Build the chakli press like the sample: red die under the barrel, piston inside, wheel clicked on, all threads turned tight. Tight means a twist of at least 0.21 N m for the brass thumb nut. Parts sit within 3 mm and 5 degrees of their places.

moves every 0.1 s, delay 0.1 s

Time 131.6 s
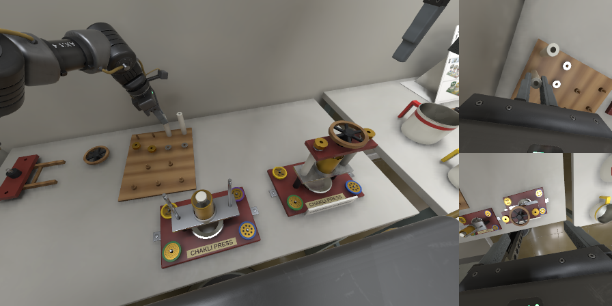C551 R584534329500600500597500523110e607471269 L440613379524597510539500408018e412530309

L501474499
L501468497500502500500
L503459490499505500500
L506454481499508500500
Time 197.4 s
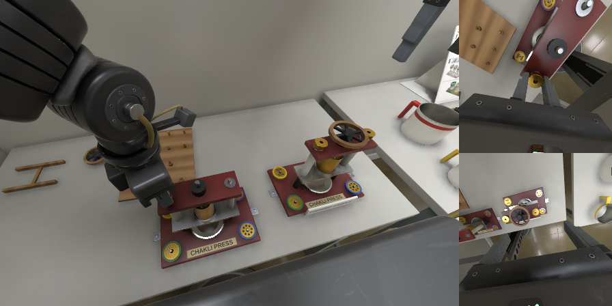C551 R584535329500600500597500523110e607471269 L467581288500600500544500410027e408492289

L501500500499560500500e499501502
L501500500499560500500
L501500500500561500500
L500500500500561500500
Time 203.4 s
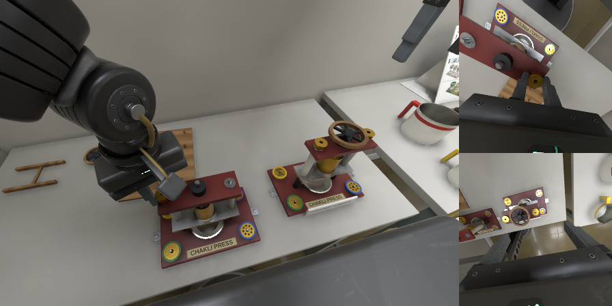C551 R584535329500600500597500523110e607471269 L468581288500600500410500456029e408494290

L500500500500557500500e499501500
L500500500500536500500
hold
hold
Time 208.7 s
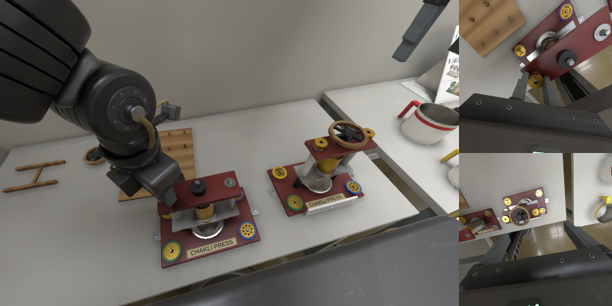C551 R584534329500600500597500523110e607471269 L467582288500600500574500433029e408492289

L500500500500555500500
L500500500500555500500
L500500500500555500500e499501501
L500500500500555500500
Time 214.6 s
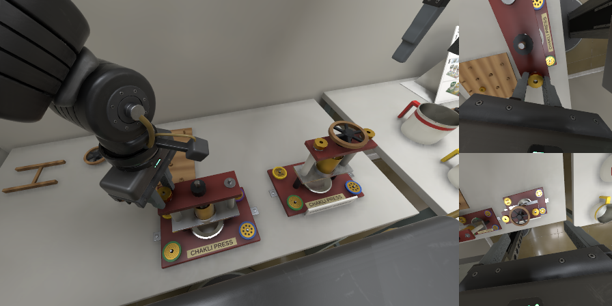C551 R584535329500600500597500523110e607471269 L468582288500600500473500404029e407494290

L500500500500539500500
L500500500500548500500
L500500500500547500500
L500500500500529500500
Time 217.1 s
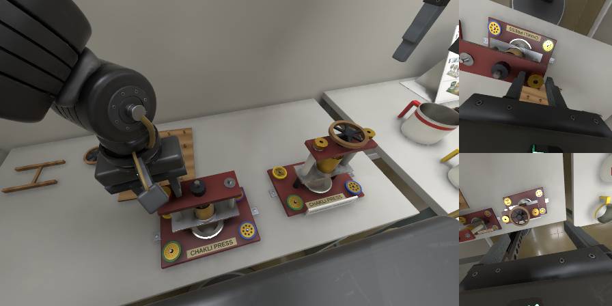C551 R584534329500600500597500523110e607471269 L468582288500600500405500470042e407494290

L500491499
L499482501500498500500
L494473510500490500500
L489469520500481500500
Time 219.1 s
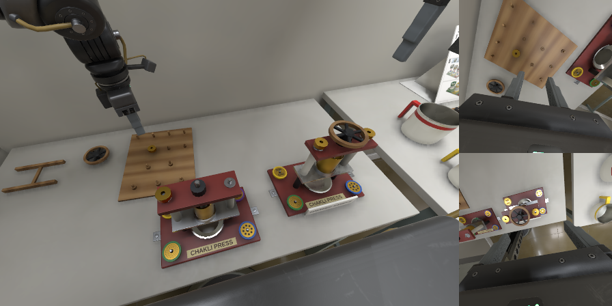C551 R584534329500600500597500523110e607471269 L436588344500600500555499416045e400504295

L485537526500468500500
L486540523500469500500
L490541517501474500500
L494537511501480501500
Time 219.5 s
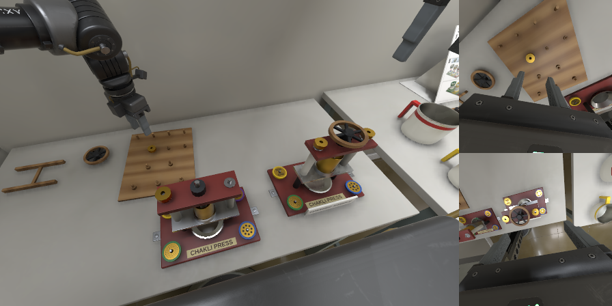C551 R584534329500600500597500523110e607471269 L430604355501600499587499451045e402518302

L498525505500487501500
L500514501500493500500
hold
hold
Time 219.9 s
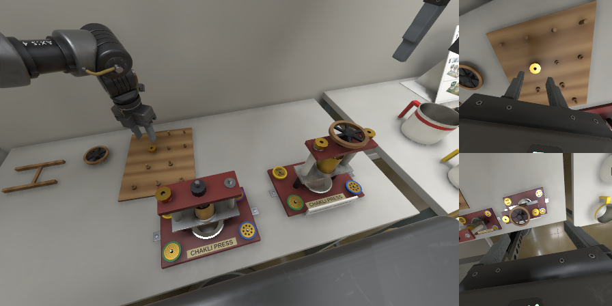C551 R584534329500600500597500523110e607471269 L428615358500600499596500471045e402527305

hold
L500511500
L500522501
L500529501
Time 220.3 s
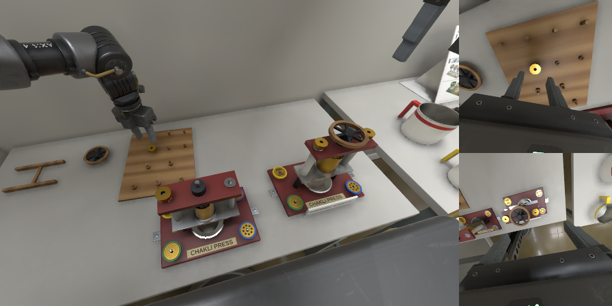C551 R584534329500600500597500523110e607471269 L428617358500600500596500471045e402529306

L500530501
L500523500501500500500
L499514499
L500506499
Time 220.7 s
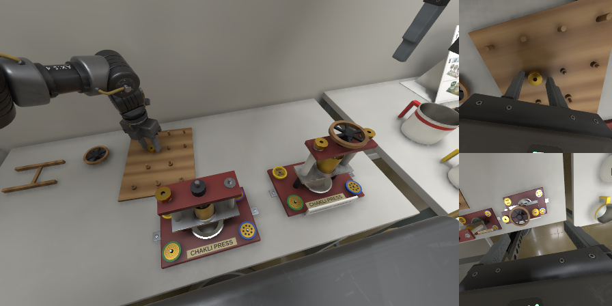C551 R584534329500600500597500523110e607471269 L428629359500600500596500471045e402536307

L500502500
hold
L500500500500500500478
hold
hold
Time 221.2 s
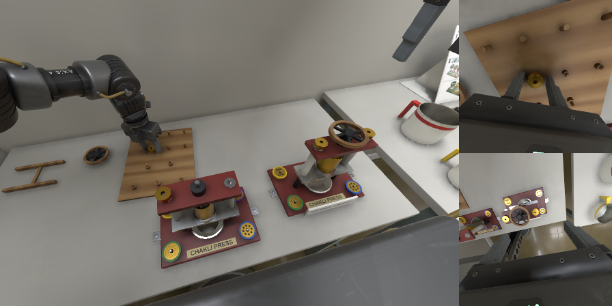C551 R584534329500600500597500523110e607471269 L428631359500600500596500471045e402538307

hold
hold
hold
L500499500500500500492
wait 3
L500492500
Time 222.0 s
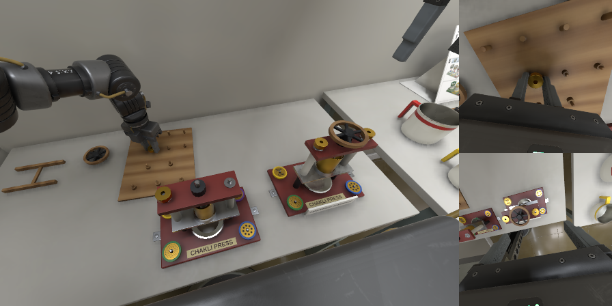C551 R584534329500600500597500523110e607471269 L428631358500600500596500471029e402538307

L500483500500499500500
L501471499500494500500
L503461497500489500500
L508453493500482500500e501468493
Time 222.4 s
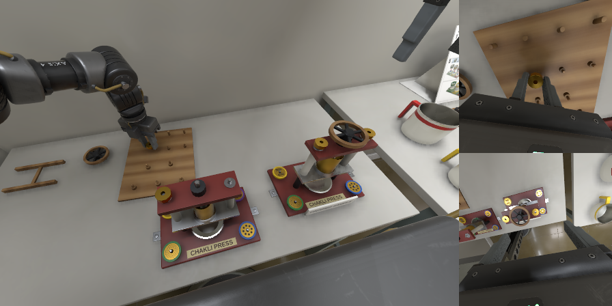C551 R584534329500600500597500523110e607470269 L428624358500600501597500475029e401533306

L514450488499476500500e505460490
L519451483499472500500e507458488
L523455479499470500500e508461487
L527459476500468500500e508465487
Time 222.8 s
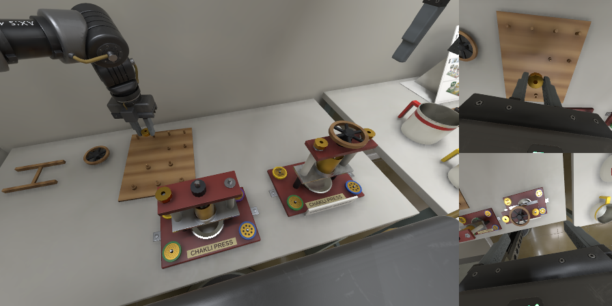C551 R584535329500600500597500523110e607471269 L433606355500600501600500503029e402518302

L530463474500466500500e510467487
L531468473499466500500e512469487
L532472473499466500500e513474488
L533475472499466499500e513477489
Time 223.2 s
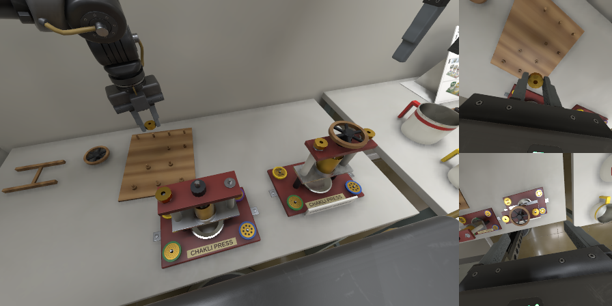C551 R584535329500600500597500523110e607471269 L446587343499600501584500555029e406503296

L534477471499466499500e514478489
L534479471500466500500e514483492
L535481470500465500500e516483491
L536483469499466500500e517485492
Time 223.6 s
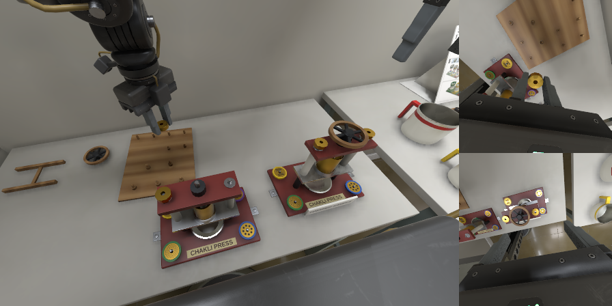C551 R584534329500600500597500523110e607471269 L460577330499600501547500588029e412494292

L537485467499466500500e518489496
L539488466499466500500e519494500
L540490466500466499500e523491497
L541494465500468499500e527490494
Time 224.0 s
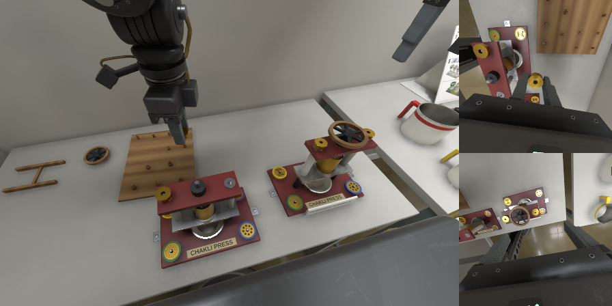C551 R584535329500600500597500523110e607471269 L476570316499600500498500600029e420489290

L541499464499470500500e529495498
L539507466499473500500e529503505
L534514471500477499500e527509509
L522517482500484499500e518511510
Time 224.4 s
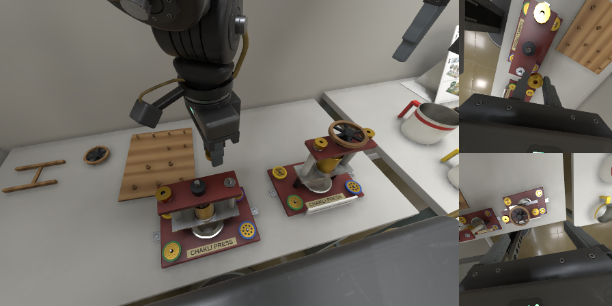C551 R584534329500600500597500523110e607471269 L493570301499600500455499589029e433486289

L509516492499491499500e509510508
L502509498499496499500e503506505
Le501503502
hold
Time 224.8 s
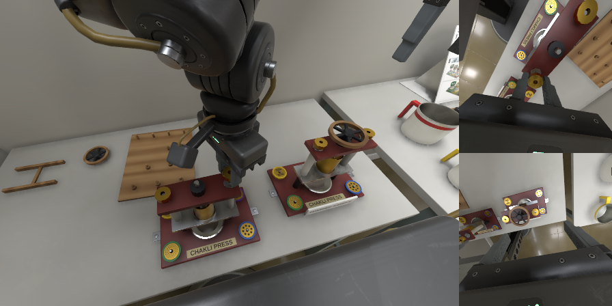C551 R584535329500600500597500523110e607471269 L499576296500600499441500581029e438490292

hold
L500505500
L499509500
L499510500
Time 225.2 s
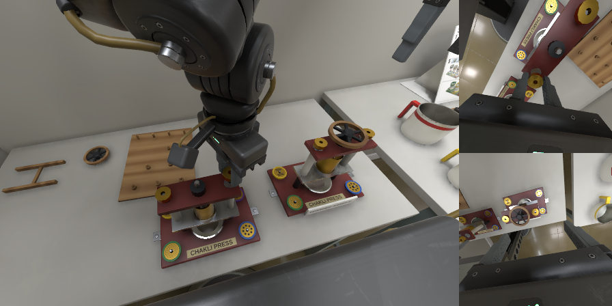C551 R584535329500600500597500523110e607471269 L499577296500600500441500581029e438491293

L500509500
L500505499
hold
L500500500500500500500
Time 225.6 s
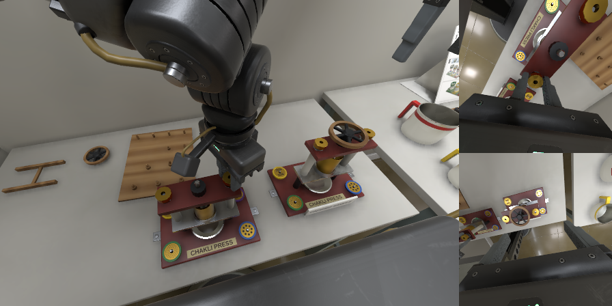C551 R584535329500600500597500523110e607471269 L499581296500600500441500581029e439493294

hold
L500500500501504500490
L500500500501524500500
L500500500500545500500
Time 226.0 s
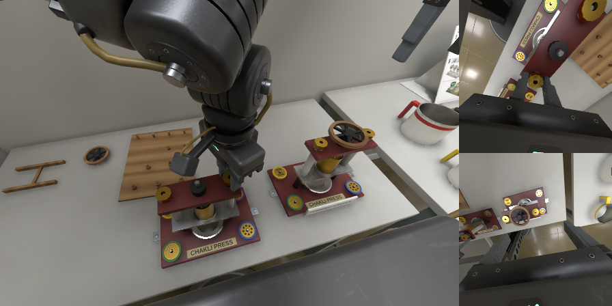C551 R584535329500600500597500523110e607471269 L499581296500600500446500584029e439493294

L500500500500556500500e503492493
L500500500501558500500
L500500500501558500500
L500500499500558500500
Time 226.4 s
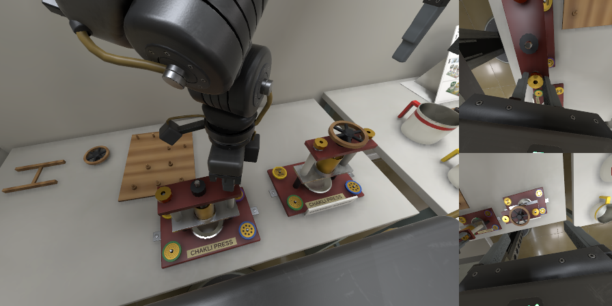C551 R584535329500600500597500523110e607471269 L499581296500600500525500597029e439490292

L500500499501558500500e502491492
L500500499501558500500
L500500499500558500500
L500500499500558500500e502493493
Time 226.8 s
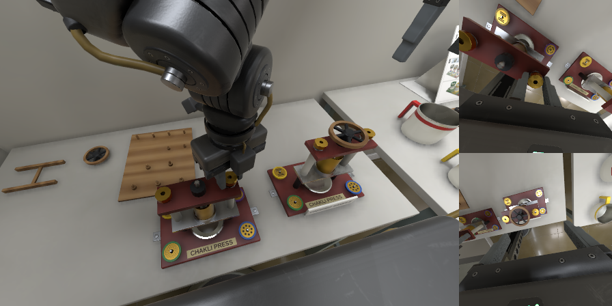C551 R584535329500600500597500523110e607471269 L499581296500600500585500553029e440487289

L500500499500559499500
L500500499500558500500e502492493
L500500499500558500500
L500500499500558499500
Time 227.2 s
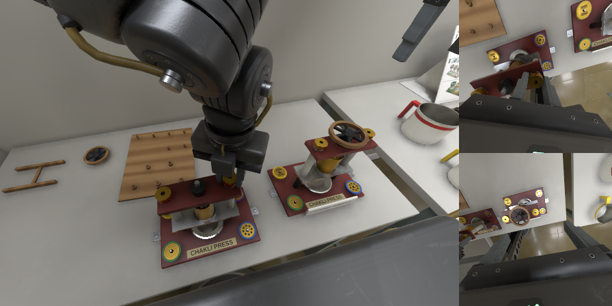C551 R584535329500600500597500523110e607471269 L499581296500600501592500460029e441484286

L500500499500558500500e503493492
L500500499500559500500
L500500499500559500500
L500500499500558500500e504493492
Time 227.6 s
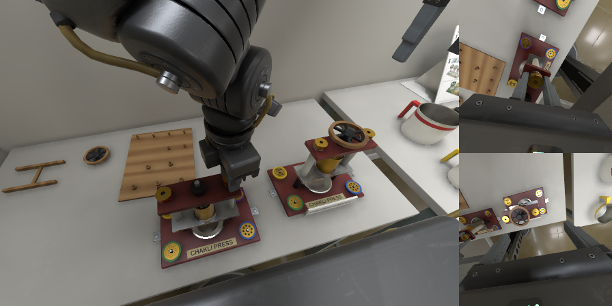C551 R584535329500600500597500523110e607471269 L499581296500600501529500404029e442481283

L500500499500557500500
L500500499500558500500
L500500499500558500500e505494492
L500500499500558500500
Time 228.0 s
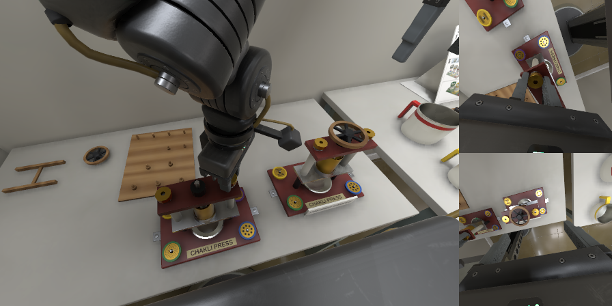C551 R584535329500600500597500523110e607471269 L499581296500600500446500416029e444479280

L500500499500559500500
L500500499500559500500e507494491
L500500499500557500500
L500500499500554500500
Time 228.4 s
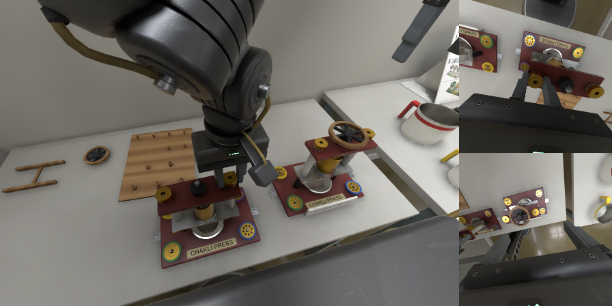C551 R584535329500600500597500523110e607471269 L499581296500600500401500486029e446476276

L500500500500535500500
hold
L500500500500502500500
hold
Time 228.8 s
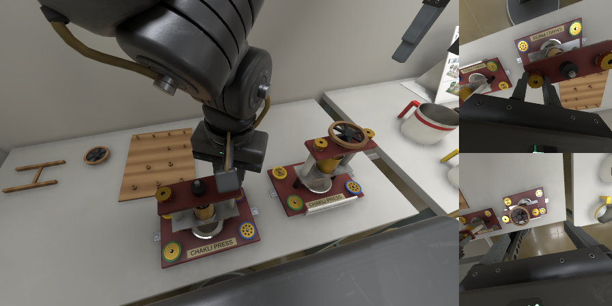C551 R584535329500600500597500523110e607471269 L499581296500600500404500528029e448475274

hold
L500500499500475500510
L500500499500450500508e496504505
L500500499500440500500
L500500500500440500500
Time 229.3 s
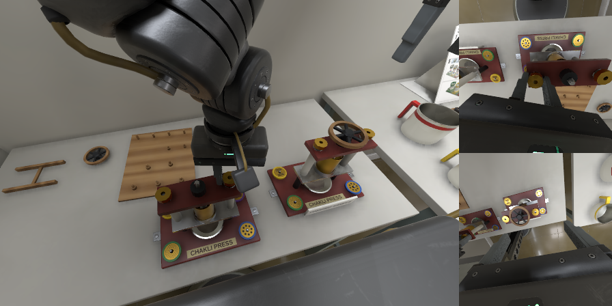C551 R584535329500600500597500523110e607471269 L499581296500600500400500492036e447476275

L500500500500440500500e495506509
L500500500500439500500
L500500500500439500500
L500500500500439500500e496506507
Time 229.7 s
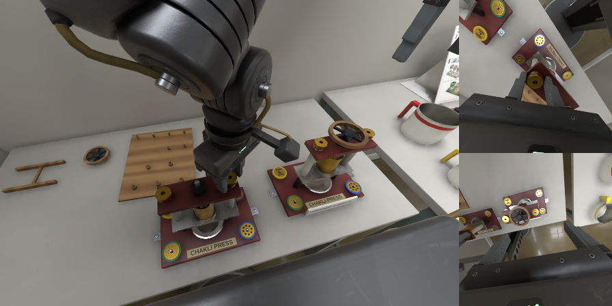C551 R584535329500600500597500523110e607471269 L499581296500600500444500417037e444478279

L500500500500440500500
L500500500500439500500
L499500500500440500500e496506507
L499500500500440500500
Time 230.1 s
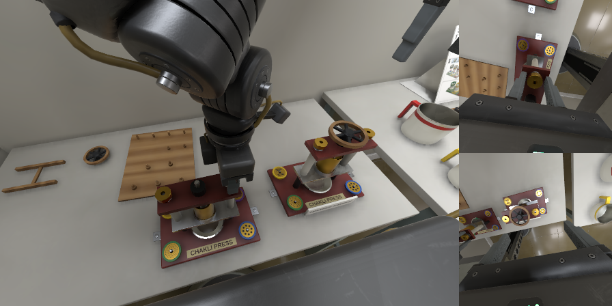C551 R584535329500600500597500523110e607471269 L499581296500600500519500402037e442481283

L500500500500440500500
L500500500500440500500
L500500500500439500500e498506506
L500500500500440500500
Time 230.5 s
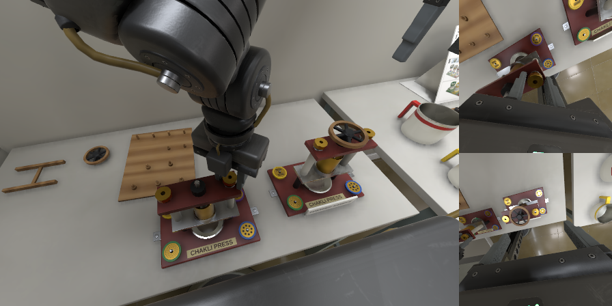C551 R584535329500600500597500523110e607471269 L499581296500600500593500464037e441484287

L500500500500440500500
L500500500499440500500e499506506
L500500499499440500500
L499500499500441501500
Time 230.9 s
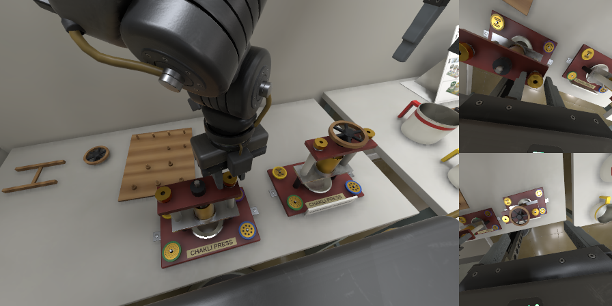C551 R584535329500600500597500523110e607471269 L499581296501600500586499551037e440487289

L500500499500440501500
L500500500500440500500e499507505
L500500500500439500500
L499500500500448500482
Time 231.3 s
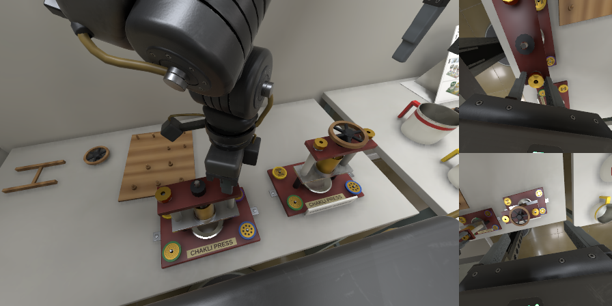C551 R584535329500600500597500523110e607471269 L499581296500600500514500599037e439490292

L500500500500489500500
L500500500500535500500e501494496
L500500500500556500500
L500500499500560500500
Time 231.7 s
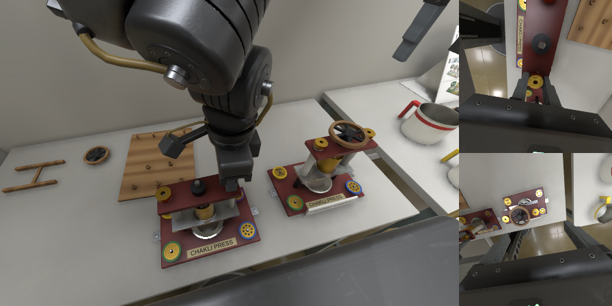C551 R584534329500600500597500523110e607471269 L499581296500600500496500600028e439491292

L500500499500560500500e502492492
L500500499500561500500
L500500499500560500500
L500500499500560500500e503492493
